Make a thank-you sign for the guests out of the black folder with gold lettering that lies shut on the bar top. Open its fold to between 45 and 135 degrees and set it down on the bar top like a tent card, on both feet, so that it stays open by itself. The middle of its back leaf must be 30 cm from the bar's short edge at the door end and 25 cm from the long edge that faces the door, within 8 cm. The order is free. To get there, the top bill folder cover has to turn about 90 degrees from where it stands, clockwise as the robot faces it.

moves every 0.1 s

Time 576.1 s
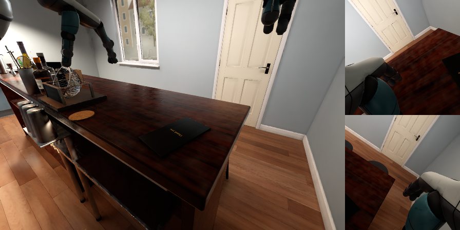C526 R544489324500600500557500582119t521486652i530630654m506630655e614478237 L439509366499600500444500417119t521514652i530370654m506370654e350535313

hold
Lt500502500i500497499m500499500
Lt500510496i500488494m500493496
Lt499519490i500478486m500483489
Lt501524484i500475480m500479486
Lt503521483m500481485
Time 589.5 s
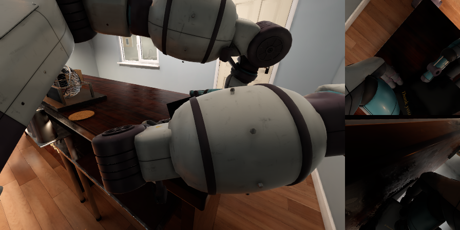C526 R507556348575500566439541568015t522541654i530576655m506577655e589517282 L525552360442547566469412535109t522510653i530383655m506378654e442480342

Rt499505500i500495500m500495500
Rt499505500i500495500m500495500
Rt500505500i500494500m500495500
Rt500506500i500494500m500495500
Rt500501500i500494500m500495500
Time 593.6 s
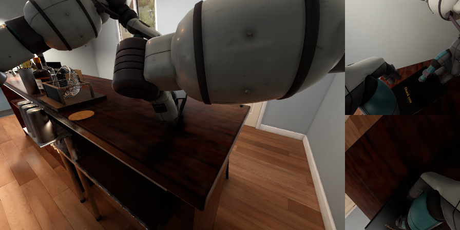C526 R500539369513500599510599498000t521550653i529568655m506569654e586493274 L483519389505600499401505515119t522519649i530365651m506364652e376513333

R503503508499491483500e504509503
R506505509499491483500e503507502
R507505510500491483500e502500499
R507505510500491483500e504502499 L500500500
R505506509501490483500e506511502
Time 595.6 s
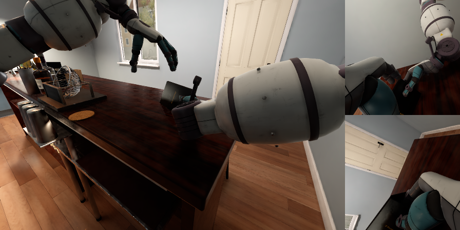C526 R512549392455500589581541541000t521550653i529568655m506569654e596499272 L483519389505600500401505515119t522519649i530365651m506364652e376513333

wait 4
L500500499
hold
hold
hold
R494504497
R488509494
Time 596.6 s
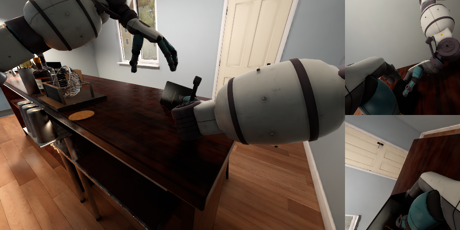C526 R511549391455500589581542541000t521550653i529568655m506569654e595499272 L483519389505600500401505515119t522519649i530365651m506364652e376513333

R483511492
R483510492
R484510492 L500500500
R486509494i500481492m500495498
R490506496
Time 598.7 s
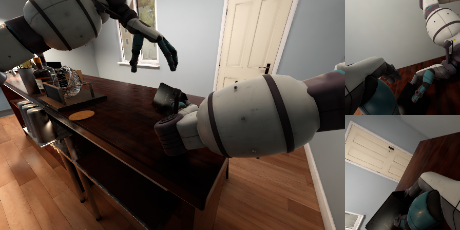C526 R502552387455500589586527543000t525549654i533569655m506565653e590503277 L483519389505600500401505515119t522519649i530365651m506364652e376513333

Rt497515495i497488496
Rt500502499i500498499m500499500
Rt501499500i502500500m500500499
Ri501500500
Rt499500500i501500500m500502500
Rt499500499i501501499
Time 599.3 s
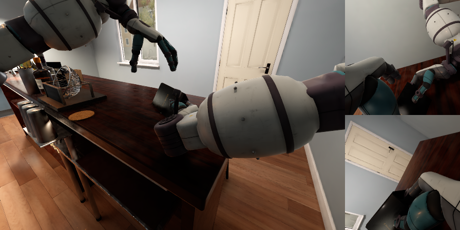C526 R502552387455500589586527543002t525546654i532571656m506566653e590503277 L483519389505600500401505515119t522519649i530365651m506364652e376513333

Rt499496499i501504499m500505500
Rt498492499i500508499m500508500
Rt497491500i498509499m500509501
Rt497495500i497505500m500507501
Ri498500500
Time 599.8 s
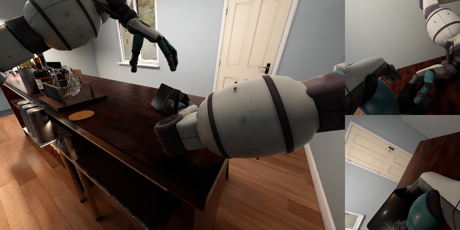C526 R502552387455500589586527543020t523538653i531580654m506576654e590503277 L483519389505600500401505515119t522519649i530365651m506364652e376513333

Ri499498500
hold
hold
hold
hold
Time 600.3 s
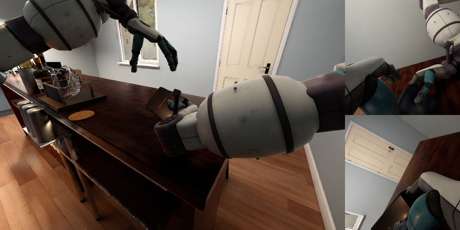C526 R502552387455500589586527543020t522538653i530578654m506577654e590503277 L483519389505600500401505515119t522519649i530365651m506364652e376513333

Ri499499500
R501500499
R503500493
R507500486
R511499478
R515499472
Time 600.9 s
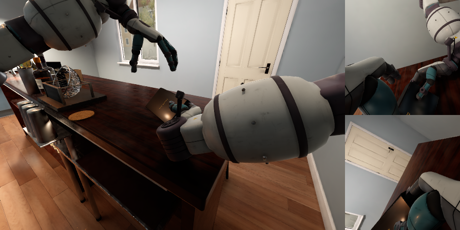C526 R505552381455500589586527543019t522538653i529578654m506577654e593502275 L483519389505600500401505515119t522519649i530365651m506364652e376513333

R516497469
R516492469i501500500
R515477471
R512463474e524486473
R509451481e524489473
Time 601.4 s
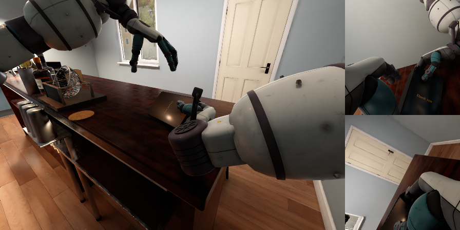C526 R512544367455500589586527543020t522538653i530578655m506577654e604497264 L483519389505600499401505515119t522519649i530365651m506364652e376513333

R507449487e517485475
R504454493500500500500
R501465497
R500482499
hold
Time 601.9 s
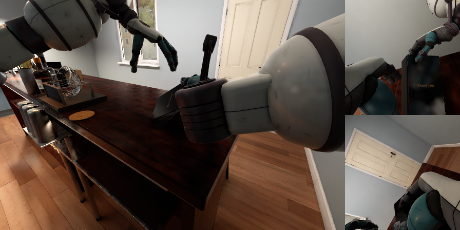C526 R514525363455500589586527543020t522538653i530578654m506577654e608489255 L483519389505600500401505515119t522519649i530365651m506364652e376513333

hold
Ri500499500
hold
hold
R499501501 L501501502499495500500t500504498i500496498m500496498
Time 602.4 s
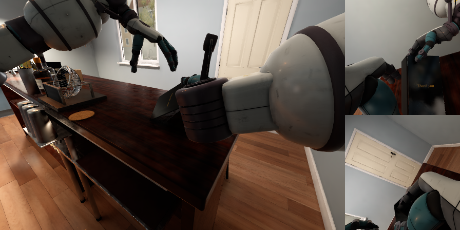C526 R514525363455500589586527543019t522538653i530577655m506577654e608489255 L483519389505600500401505515119t522519649i530365651m506364652e376513333

R498504503 L504503504499488501500t499507496i500493495m500493495
R496507505i499500500 L505504506500483501500t506511494i500490493m500490493
R495509507i499500501 L506504507500482501500t500511494i500489492m500490492
R495510508 L506505507500481501500t501511493i500489491m500490492
R494512509 L506506506500481501500t494510490i500489491m500491492
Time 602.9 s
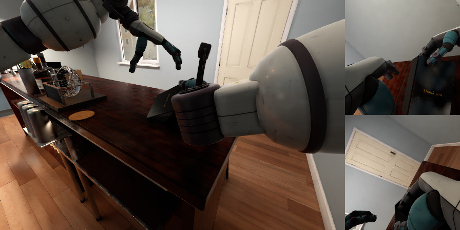C526 R512528365455500589586527543019t522538653i529577655m506577654e606491258 L485521392503600500401503488119t523533641i530352641m506351642e374513332

R494513509 L506508506500481501500t498507492i500492493m500492493
R493514509 L506510507500482501500
R493513509i501500499 L506514507500482501500e497505499
R494513509 L506518507500481501500
R495513509 L506521507500481501500
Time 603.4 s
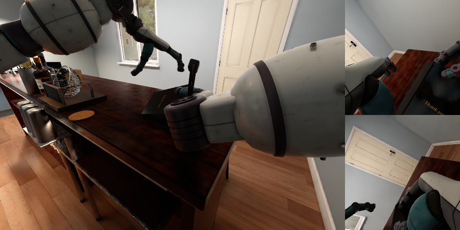C526 R509535370455500589586527543019t522538653i530577655m506577654e603495264 L488527395501600499410501456119t521541633i530344634m506343635e373513331

R494512508 L506521507501481500500
R495510506i500501500 L506522506501482501500
R496507505 L505522506500482501500
R498505504 L505516505500486501500
L502508503
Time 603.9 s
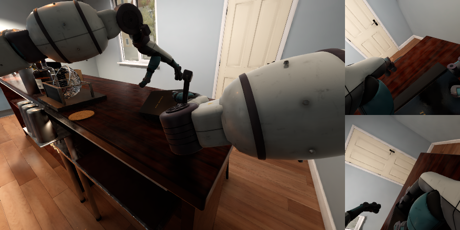C526 R507539373455500589586527543020t522538653i530578655m506577654e600499268 L491537398500600500428500431119t521541633i530344634m506343635e373513331

hold
R499499499
Ri500499500
hold
hold
R501504499 L503508499
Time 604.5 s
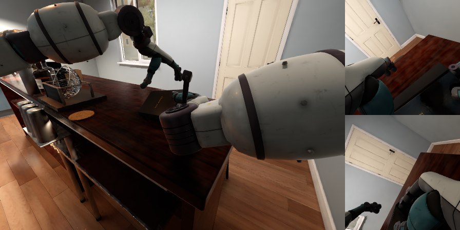C526 R507539373455500589586527543019t522538653i530578655m506577654e600499268 L491537399500600500428500430119t521541633i530344634m506343635e373513331

R502510498 L507520496500502500500
R503516497 L509533495500503500500
R503519497 L509541496500503500500
R503520496 L507542498500503500500
R503518496 L505538498e497514502
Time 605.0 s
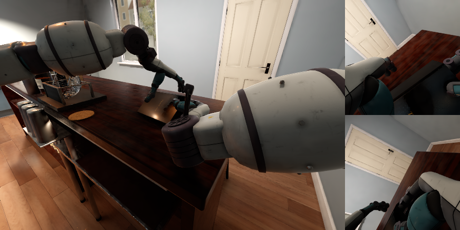C526 R508547372455500589586527543019t522538653i530578655m506577654e601503269 L495553397500600500425500433119t521541633i530344634m506343635e372517331

R503515497 L502532499e498513502
R503511498 L500526500
R501506499 L500520500
R500502499 L500515500
L500509500
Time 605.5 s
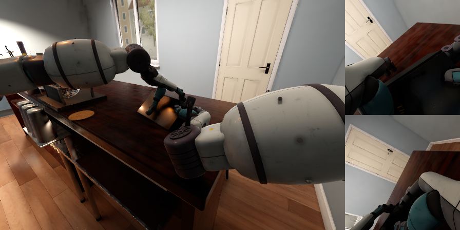C526 R509552371455500589586527543019t522538653i530578655m506577654e602506270 L495565396500600500425500434119t521541633i530344634m506343635e371522332

hold
L500501500
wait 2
Ri499500499 L500499500t500498501i500502502m500502502
Li500506505m500506505
L500498500i500509508m500509508
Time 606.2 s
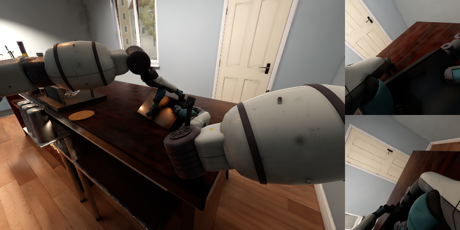C526 R509552371455500589586527543019t522538653i529578654m506577654e602506270 L495566397500600500425500434119t521540634i530346636m506346637e371522332

L500498500i500511509m500511509
Ri501499500 L500497500i500511508m500511508
Ri501500501 L500497499i500504503m500501500
Ri501500501 L500498499t500497502i500500499m500499498
L500498500t500496503i500499499m500498498
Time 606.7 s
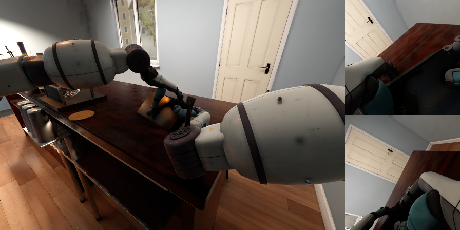C526 R509552371455500589586527543019t522538653i530578655m506577654e602506270 L495565396500600500425500434119t521538635i530356645m506354644e371522332

L500497500t500495504i500502500m500502500
L500496500t500496503m500502501
L500496500t500502500i500500501m500500501
L500496500t500500502i500502502m500503503
L500496500t500496504i500506505m500506505
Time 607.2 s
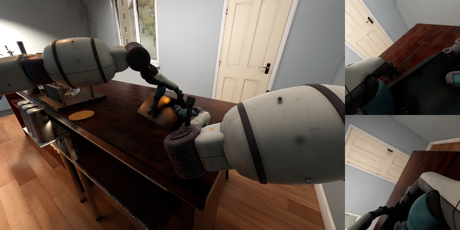C526 R509552371455500589586527543019t522538653i530578655m506577654e602506270 L495563396500600500425500434119t522535638i530357645m506355645e371521332

L500496500t500491506i500510506m500510506
L500497500t500491506i500510507m500511507
L500497500t500493504i500501500m500505503
L500497500t500499502i500500499m500499500
Lt500503497i500502501m500499499
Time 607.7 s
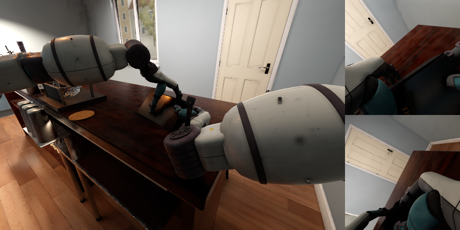C526 R509552371455500589586527543019t522538653i530577655m506577654e602506270 L495561396500600500425500434119t522525646i530365650m506365652e371520332

L500499501t500501498i500506503m500504501
Lt500494501i500509505m500507503
Lt500494502
hold
hold
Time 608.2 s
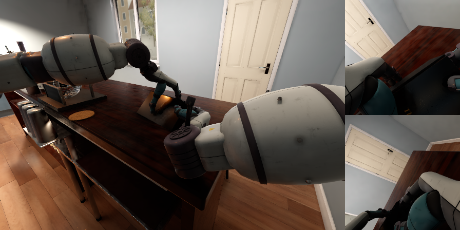C525 R509552371455500589586527543019t522538653i530577655m506577654e602506270 L495561397500600501425501434119t522522646i530371654m506370654e371520332

Li500504502m500502501
R500501500 Lm500502500
R501502500 Lt499498501
R501503499
R501503499 Lt500497501
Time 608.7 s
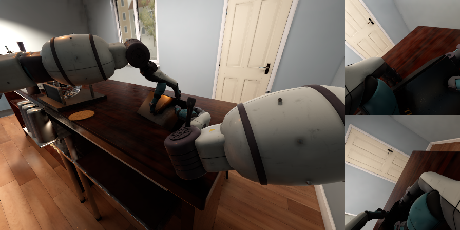C526 R509552370455500589586527543019t522538653i530577655m506577654e602506270 L496560397501600501425501434119t521523646i530373654m506372654e371520332

R500503499
L499502500
hold
L500501500
Rt499501500 L500501500
L500500500t500497502i500504501m500502500
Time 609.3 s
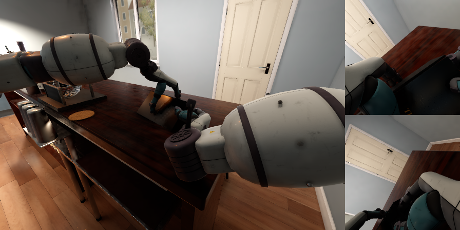C526 R509553370455500589586527543019t522538653i530577655m506577654e602506270 L495560397500600501425501434119t522522646i530373654m506372654e371520332

hold
L499499500t500496502m500502500
L499499500m500502500
L500499500t500496501
hold
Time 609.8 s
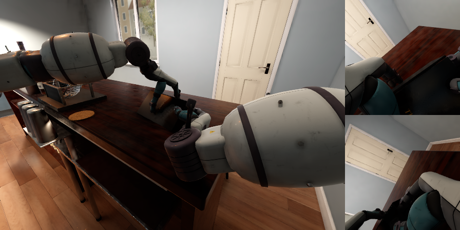C526 R509553370455500589586527543020t522537654i530577655m506577654e602506270 L495559397500600500425500434119t522520648i529377656m506375654e371520332

Rt498502500 L500499500
L500499500
L500498500
Rt497502499 Lt499498501i500499500
L500499500
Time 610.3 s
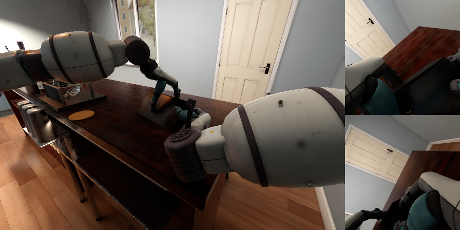C526 R509553370455500589586527543019t522538654i530577655m506577654e602506270 L495559396500600500425500434119t522518648i529378656m506375654e371519332

Rt497503499 L500499500t500499501i501500500
Li500502500m500501500
L500499500t500499500
Lt500498500
Rt499502499 L500500500m500501500
Lt500498501
hold
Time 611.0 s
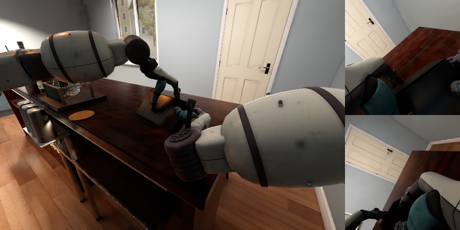C526 R509553370455500589586527543019t521538653i530577655m506577654e602506270 L495558396500600500425500434118t522517649i529381657m506376654e371519332

R500501501499499500500
R499501502495495502500
R499501503490490503500 L500502500
R499501503487487505500t499501500
R498502503486486505500 Li501498499
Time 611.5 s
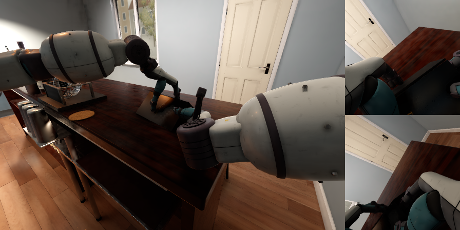C525 R508554371443508582578538550018t521539653i530577655m506577654e607505265 L495558397500600500425500434118t521517649i529381657m506376654e371519332

R497502504486485505500
R497501504486485504500
R497501503486485505500
R497501503486486505500
R498501503488487504500
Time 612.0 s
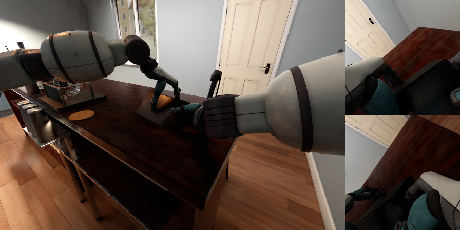C526 R505555371424519562560557556018t521539653i530577655m506577654e612498256 L495558396500600500425500434117t521517649i529381657m506376654e371519332

R498500503491489503500
R499500502494493501500
Rt501499500 Lt499498501
hold
hold
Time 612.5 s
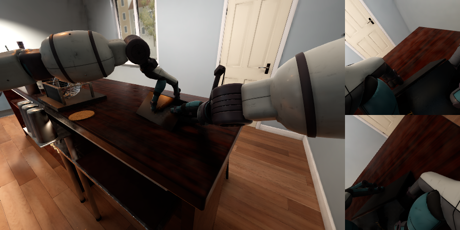C526 R504556372419522555555561557019t521538653i530577655m506577654e610491254 L495558396500600500425500434117t521517650i530382657m506376654e372519332

Lm500501501
Li500498499
R500500500
R500501499
R501502497
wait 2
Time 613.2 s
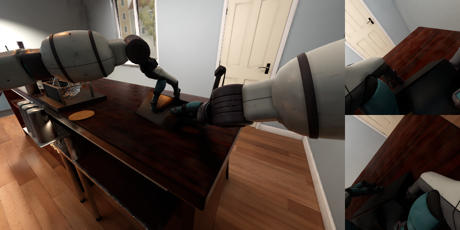C526 R505556371419522555555561557019t521538653i530577655m506577654e611491253 L495558396500600500425500434117t521516650i529382657m506377655e371519332

hold
hold
Rm499501501
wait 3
Rt500502500i500497500m500496500
Rt500504501i500495500m500494500
Rt500504500i500495500m500494499
R500501501t500499500i500494500m500494499
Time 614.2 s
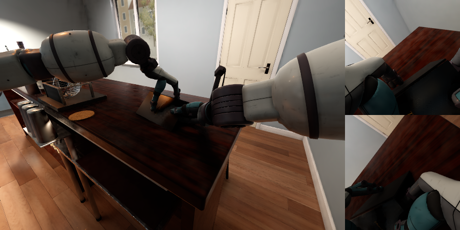C526 R505556371419522554555561557012t521540654i530573655m505573655e611491253 L495558396500600500425500434117t521516650i529382657m506377655e372519332

Ri500494500m500494500
Rt500499500i500494500
Ri500495500m500495500
R500500500t500507499i500497499m500500499
Rt501515496i499493496m501498498
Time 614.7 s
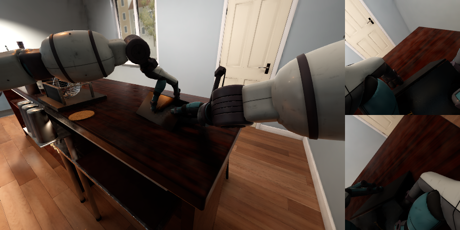C526 R505556371419522555555561557006t521540653i530565655m505566654e611491254 L495558396500600500425500434117t521516650i529382657m506377655e372519332

Rt502523492i499489494m501496497
Rt502523491i499488494m501495497
Rt502522492i500487495m500495498
Lt500498500m500500499
Ri499486494
hold
Li501499499
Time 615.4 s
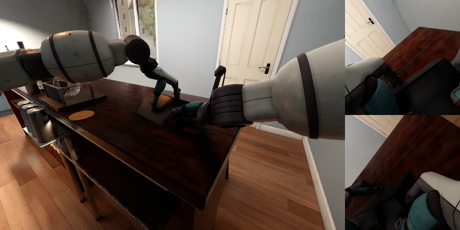C525 R505556371419522555555562557000t522544652i529564653m506562652e611491254 L495558396500600500425500434116t522516649i529382657m506377654e372519332

L500502501t500499500i500499500
L500501501t500501500
R501501501
R502501502 Lt500501500i500499500m500498501
R503499503502500499500 L501500502500499500500t500501499m500498500
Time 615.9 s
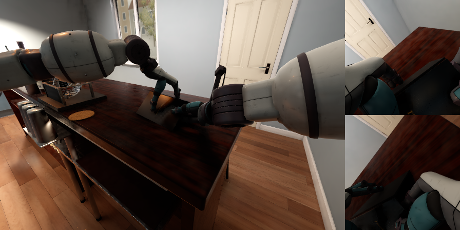C526 R505556371419522555555561557000t521544652i528564653m506562652e611491253 L495558397500600500425500434119t522518649i529379656m506376655e372519332

R505498505503500497500 L502499502i500499500m500498500
R506496506504500496500 L504499503500498500500
R507495507504500496500 L504499503500498500500t500499501
R507495507505500496500 L504499504500497500500t500499501i500495498m500498500
R507495508505500496500 L503499504500497500500t500500501i500491497m500494500
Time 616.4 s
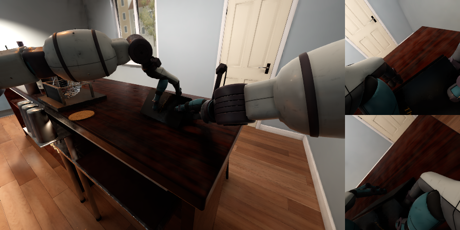C526 R508554374421523556559553561000t521544652i528564653m506563652e611491253 L497558398500600500428500431119t522517649i529377655m506374655e373518333

R507496508505500496500 L503500504i500491496m500492498
R507496507504501496500e497495500 L503500504500498500500t500500501i501493498
R506497506504501497500e495491499 L503500503500498500500t500499501i501496499e504500503
R505496505503500497500e494491499 L503499502500498500500i500498499
R503499503502500498500e497496500
